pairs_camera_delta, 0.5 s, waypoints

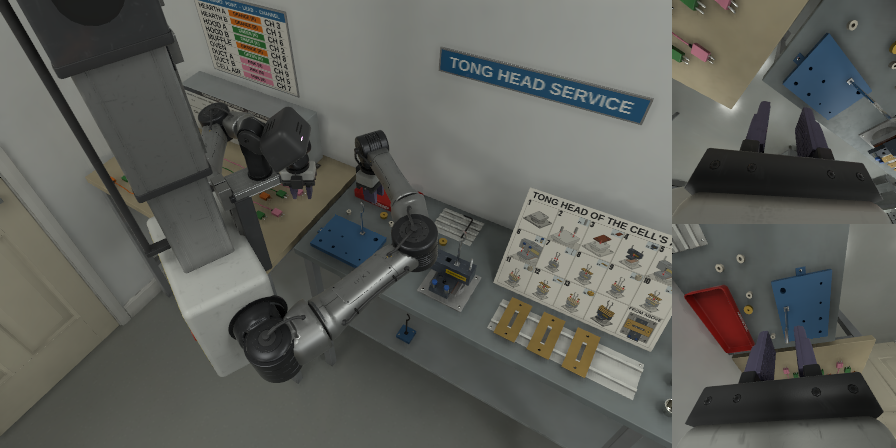R 109 -87 1400, 9 67 73, -57 64 -51, 26. L -101 -96 1462, 9 67 74, 99 1 -12, 34. Base. Camera 1215, -8 -67 -74

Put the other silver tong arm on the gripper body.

R: position x=-32 y=+5 z=+47 rotation rx=+0.6 ry=-0.4 rz=+0.2 | L: position x=+0 y=+0 z=+0 | base forward=+0 left=+0 turn_left=+0.0
